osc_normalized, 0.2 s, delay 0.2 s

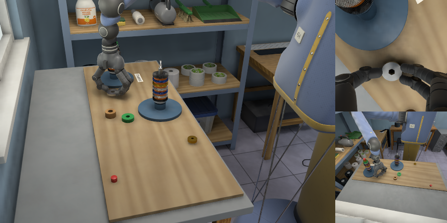R 799 -275 26, 0 0 -100, -90 45 0, 39, tips 0 -31 159, 15 30 160, -15 31 160. Base. Camera 732 974 668, -11 -85 -51, -99 12 2

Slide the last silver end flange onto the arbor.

[-0.083, 0.064, 0.266, 0.003, -0.003, -0.183, 0.68, 0.000, 0.007, -0.005, 0.000, -0.013, -0.001, 0.000, -0.006, 0.000, 0.000, 0.000, 0.000]
